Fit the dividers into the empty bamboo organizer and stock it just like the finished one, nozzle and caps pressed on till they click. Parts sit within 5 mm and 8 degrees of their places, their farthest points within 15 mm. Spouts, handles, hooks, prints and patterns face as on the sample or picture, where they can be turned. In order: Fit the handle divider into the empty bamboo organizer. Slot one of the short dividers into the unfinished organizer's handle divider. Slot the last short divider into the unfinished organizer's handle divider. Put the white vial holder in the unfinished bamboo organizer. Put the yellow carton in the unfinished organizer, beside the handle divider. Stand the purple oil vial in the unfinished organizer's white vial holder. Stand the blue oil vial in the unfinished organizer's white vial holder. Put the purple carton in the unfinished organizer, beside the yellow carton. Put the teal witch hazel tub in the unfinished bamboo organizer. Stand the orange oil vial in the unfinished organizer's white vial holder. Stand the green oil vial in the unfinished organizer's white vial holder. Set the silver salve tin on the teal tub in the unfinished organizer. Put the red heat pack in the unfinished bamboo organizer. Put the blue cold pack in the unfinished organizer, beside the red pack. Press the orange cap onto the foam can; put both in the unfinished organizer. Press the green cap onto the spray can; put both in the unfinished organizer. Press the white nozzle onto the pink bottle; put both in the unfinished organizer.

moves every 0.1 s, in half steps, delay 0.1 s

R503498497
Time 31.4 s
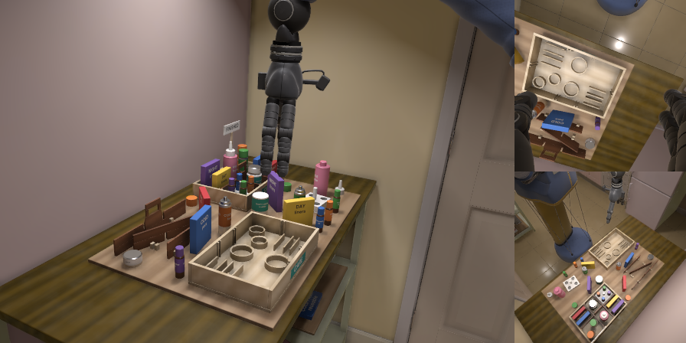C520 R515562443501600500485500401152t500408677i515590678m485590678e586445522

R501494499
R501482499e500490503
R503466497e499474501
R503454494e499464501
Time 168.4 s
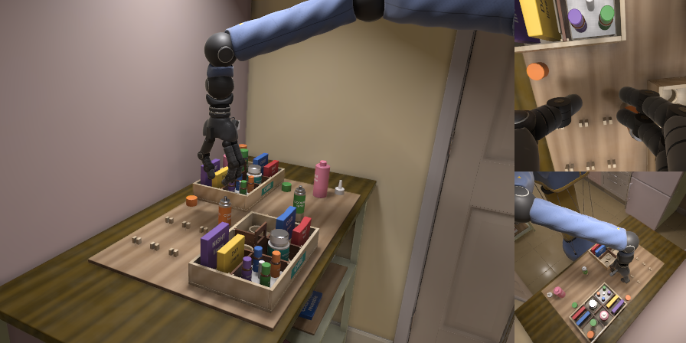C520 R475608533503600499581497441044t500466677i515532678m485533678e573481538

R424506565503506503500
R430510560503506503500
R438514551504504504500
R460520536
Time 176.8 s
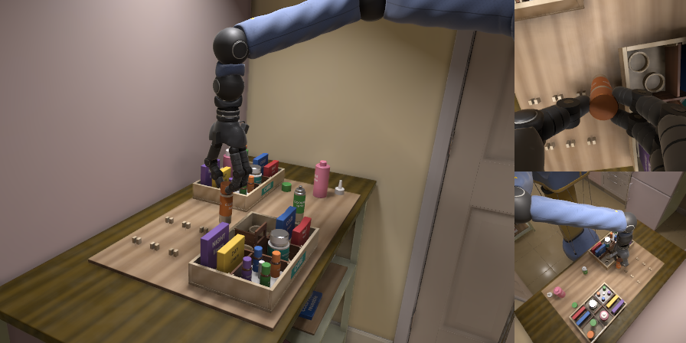C520 R487602505500600500578500437023t500478675i515524677m485524677e581478543

R588486485500506500500
R582522487
R562540490499504499500
R534542492
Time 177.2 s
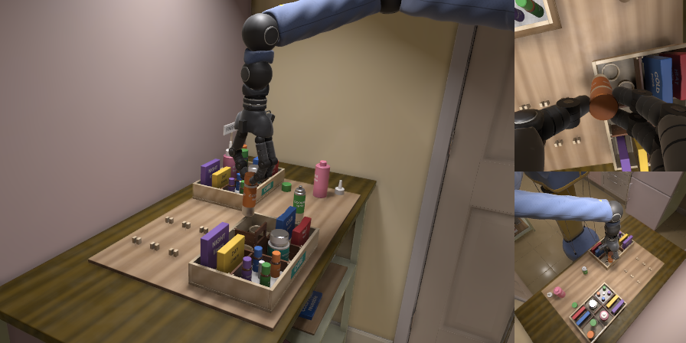C520 R505599502499600500576501434023t500478675i515524677m485524677e595476551

R511530495
R503516494
hold
hold
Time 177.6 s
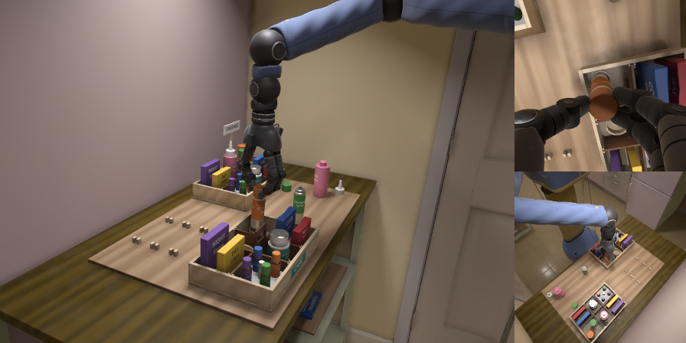C520 R508605501500600500575500434023t500478675i515524677m485524677e595479552

hold
hold
hold
R497498497
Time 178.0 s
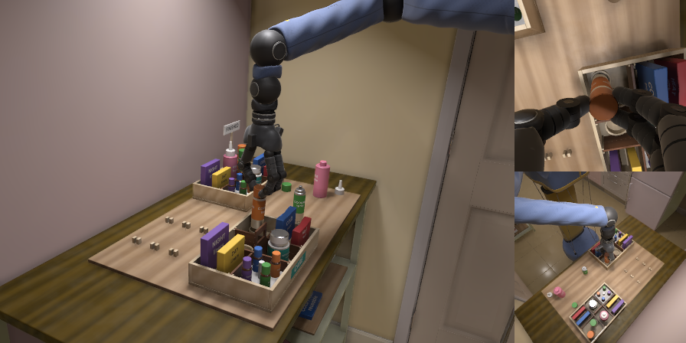C520 R508605502500600500575500434023t500478675i515524677m485524677e596479552

hold
hold
R500496497
hold
hold
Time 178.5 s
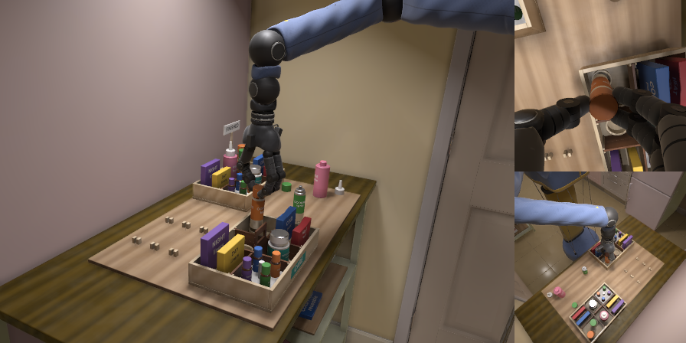C520 R507605502500600500575500434023t500478675i515524677m485524677e595479551

R501498499500500497500
R500500500497500494500
R499504499496500496500
R499508499
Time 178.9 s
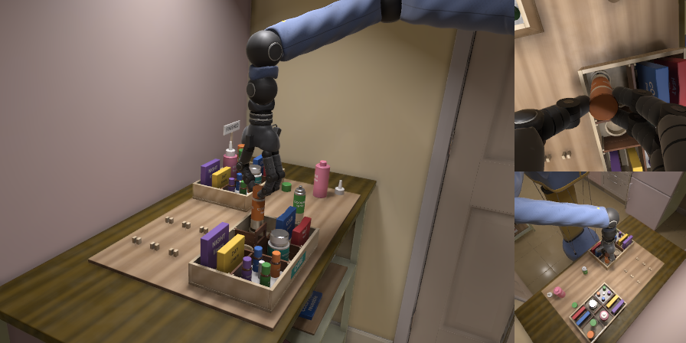C520 R507606502502600498575497434023t500478675i515524677m485524677e594480551

R501514499499500499500
R503518497
R501516496
R501512496e496506499
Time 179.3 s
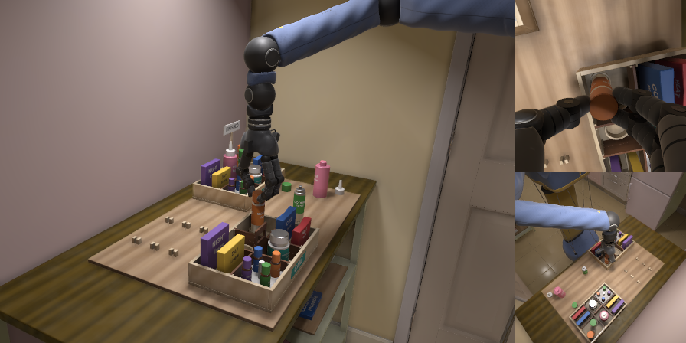C520 R507610502503600497575496434023t500478675i515524677m485524677e593482551

R500506497
R500498497
hold
hold
Rt500526489i500477492m500478492
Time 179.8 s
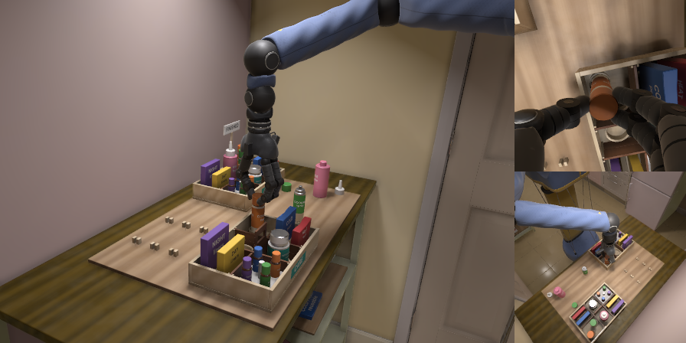C520 R507611502503600497575496434023t500478675i515524677m485524677e593482551

Rt500509497i500492498m500492498
Rt500499500i500501500m500501500
Rt500498500i500502500m500502500
Rt500498500i500503500m500503500
R500496497t500497500i500504500m500504500
R500480497t500486500i500513500m500513500
R503462500t500486501
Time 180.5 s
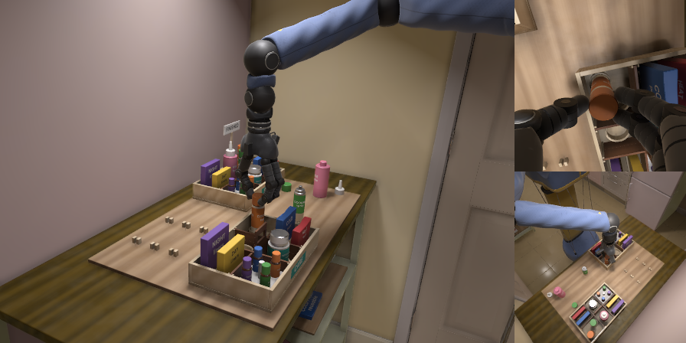C520 R507611502503600497575496434032t500474676i515528678m485528678e593481551

R510448519500508500500i500508500m500508500
R516446543500516500500
R526468570501524499500
R531496590503530500500e553504524
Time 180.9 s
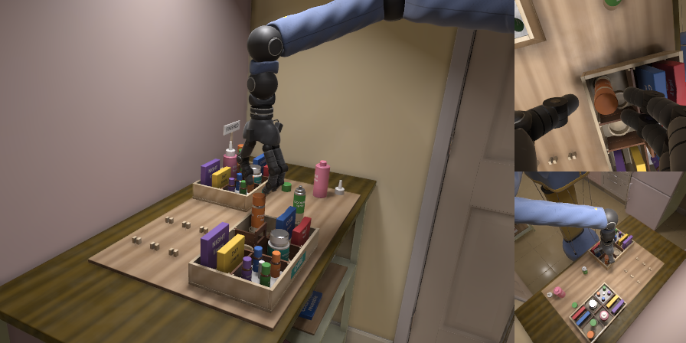C520 R509600509502600497569496428055t500461676i515538678m485538678e602478554

R532514597503532500500e558510525
R532518597501534499500e556514524
R532520594501534499500e551520521
R534520593503532500500e548520518
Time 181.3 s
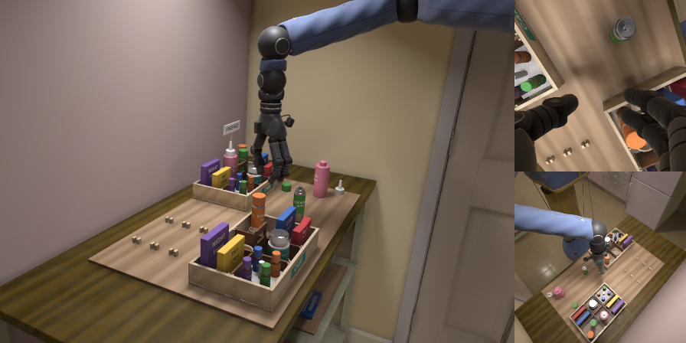C520 R516604531503600497549496413055t500461676i515538678m485538678e614480559

R532520594504532501500e546520516
R534520595503534500500e541522513
R534520595501534501500e539518512
R534520595503532500500
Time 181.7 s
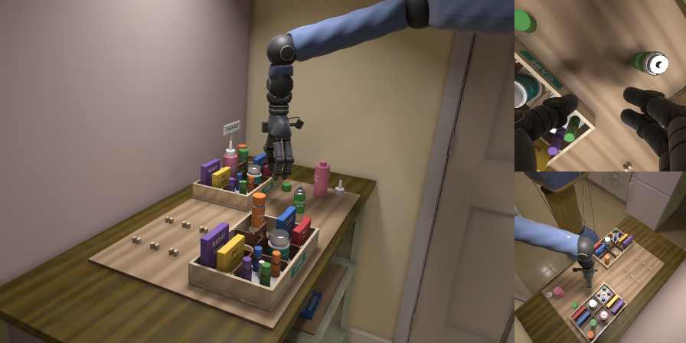C520 R523609550502600498528497404055t500461676i515538678m485538678e622483562

R532518594504532501500
R531522592504532501500
R534524593503532500500
R532530588501532501500e513520504
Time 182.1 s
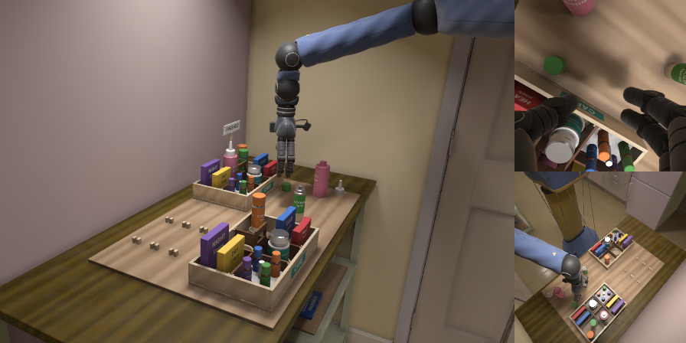C520 R530615574501600498500498400055t500461676i515538678m485538678e631488564

R527542577503528503500e504524501
R520548561504522501500e494532500
R514546534503512500500
R507534513503504500500
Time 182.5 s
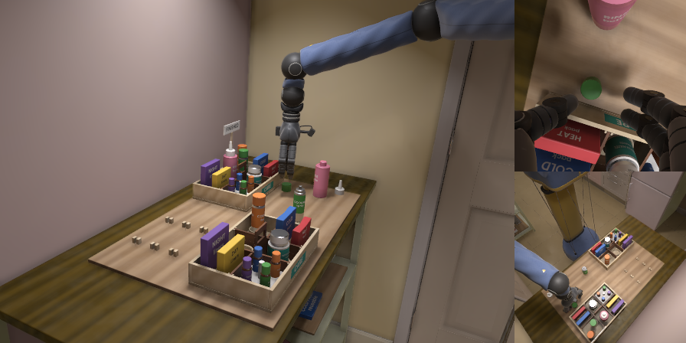C520 R536625590501600499481499402055t500461676i515538678m485538678e631493564

R501512501
hold
hold
hold
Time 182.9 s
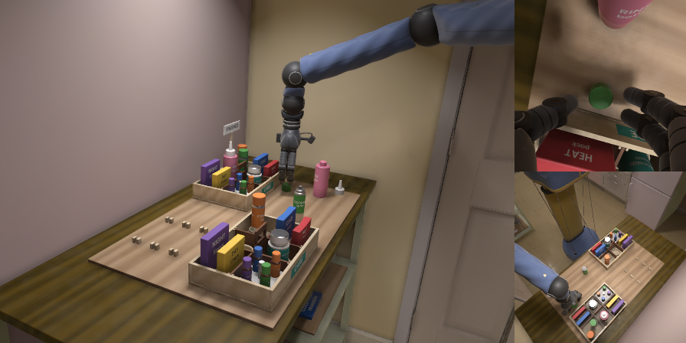C520 R536629591500600500480500402055t500461676i515538678m485538678e631494564

R500514497t500504500i500496500m500496500
R501530499t500505500
R501534499i500496500m500496500
R501526499t500505500i500496500m500496500
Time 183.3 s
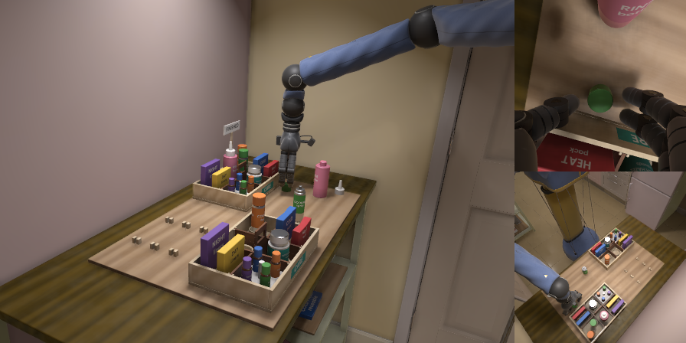C520 R536632591501600500480500402050t500463676i515536678m485536678e630496564

R501512496t500505500i500496500m500496500
R501502496t500505500i500496500m500496500
Rt500505500i500496500m500496500
Rt500505500i500496500m500496500
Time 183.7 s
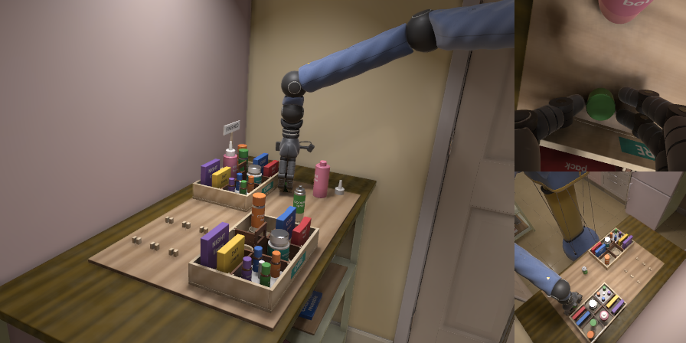C520 R536636591500600500480500402040t500469676i515531678m485531678e629498564

Rt500505500i500496500m500496500
Rt500505500i500496500m500496500
Rt500505500i500496500m500496500
Rt500499500i500496500m500501500
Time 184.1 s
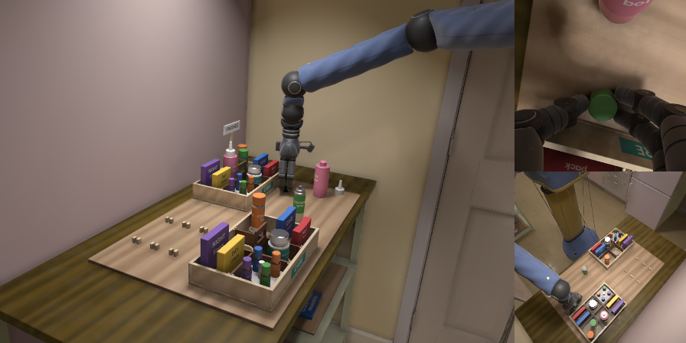C520 R536636591500600500480500402029t500475677i515526678m485527678e629498564

Ri500496500
Rt500508498i500496499m500495499
R501488496t500523491i500487495m500484495
R502472493t500526490i500485495m500482495
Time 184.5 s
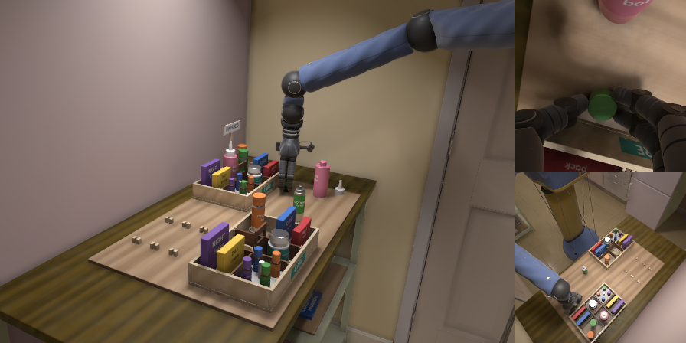C520 R536636591500600500480500402027t500476677i515524678m485527678e629498564

R503454477500498500500t500524489i500483493m500480493
R505442453500496500500t500525489i500481493m500478493
R504438432500494500500t500526488i500480492m500477492
R506440419500494500500t500529485i500477491m500474490
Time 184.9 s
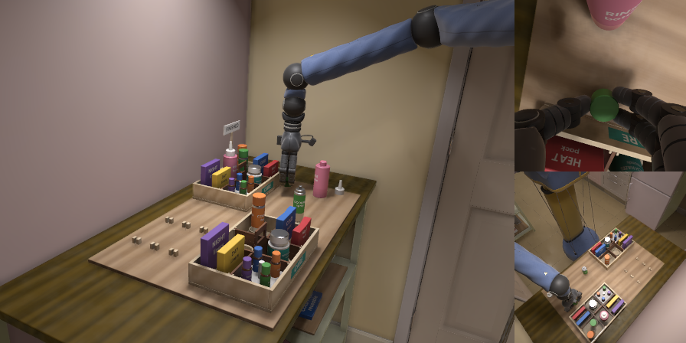C520 R537627585500600500482500402024t500479676i515523677m485527678e635493565

R503442411499494499500t500532483i500475490m500471489
R507448410499492499500t500534482i500474489m500470488
R506450408499492499500
R506452405499492499500t500533483i500473489
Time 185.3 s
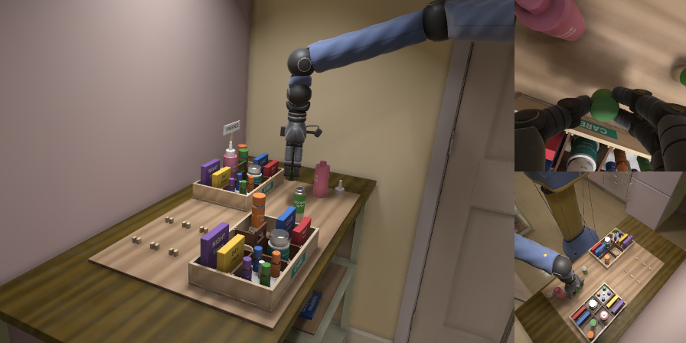C520 R538616568500600501487501401023t500479675i515523677m485527678e639490566

R506456403499492499500e500484500
R505458404499492499500e493482498
R507464407499492499500e489488497
R506472411499492499500e487492498
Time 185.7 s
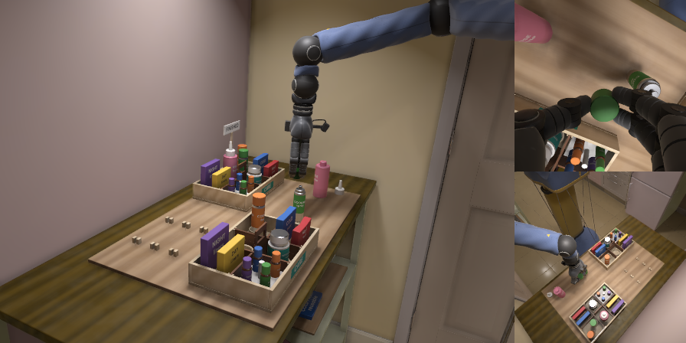C520 R539606546500600501494501400023t500479675i515523677m485527678e640485566

R503490428e480500497
R501508455t500531485i500475490m500471489
R503514477497498500500t500528487i500478491m500474490
R503504492497498500500t500523490i500482493m500478492
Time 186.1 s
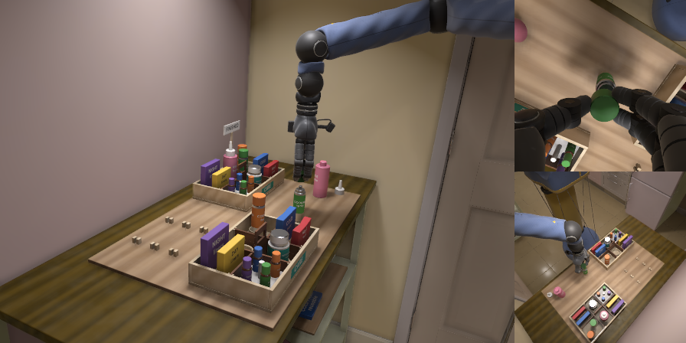C520 R540605533500600501497501400023t500479675i515523677m485527678e637486565

hold
hold
hold
R503506497
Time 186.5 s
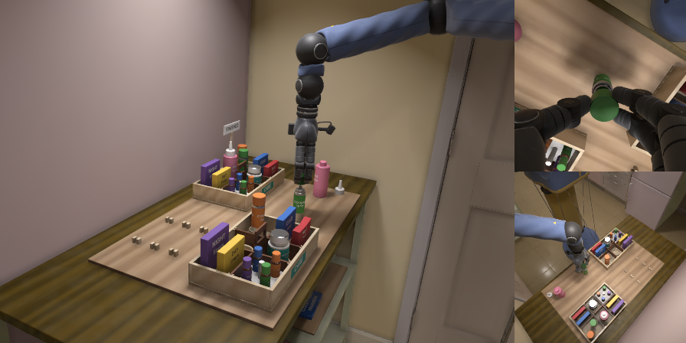C520 R540606533500600500498500400024t500479675i515523677m485527678e637486565

R506516500
R506520500
R501516499
R500512497
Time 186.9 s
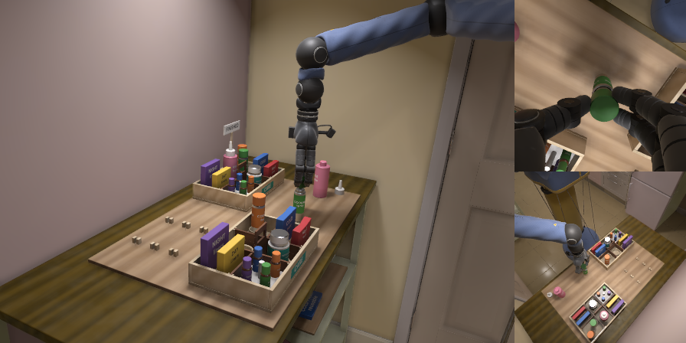C520 R541610533500600500498500400024t500479675i515523677m485527678e637488565

R500510497
R503512497
R503514497
R501514499
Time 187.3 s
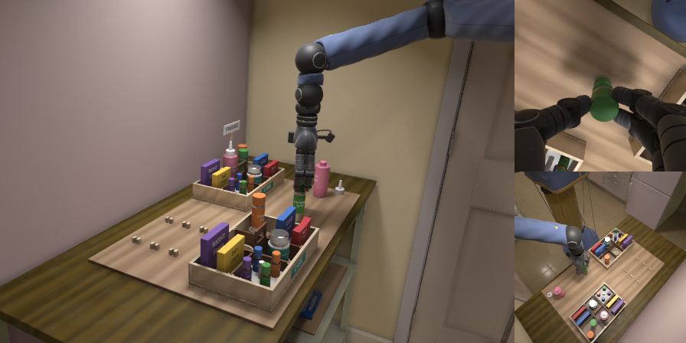C520 R541613533500600500498500400024t500479676i515523677m485527677e637489565

R501520499t500527488i500479492m500475491
R503524497t500530486i500477491m500472490
R503528497t500534482i500474490m500471490
hold
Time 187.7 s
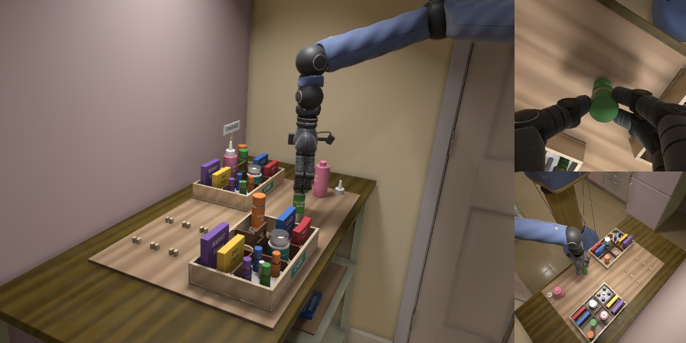C520 R541613533500600500498500400023t500479675i515523676m485526677e637490565

hold
R503510497
R503492497e500492500
R503464497e501480499
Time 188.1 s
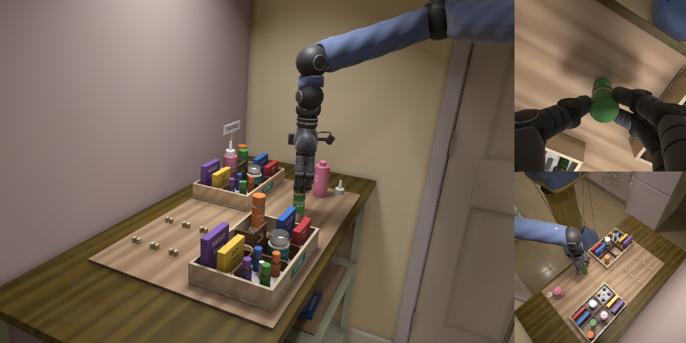C520 R541613533500600499498499400023t500479675i515523676m485527677e637490565

R501432496e508468500
R500406489503498500500
R497392486500496500500t500530486i500476491m500473490
R489394480500490500500t500533483i500473489m500470488
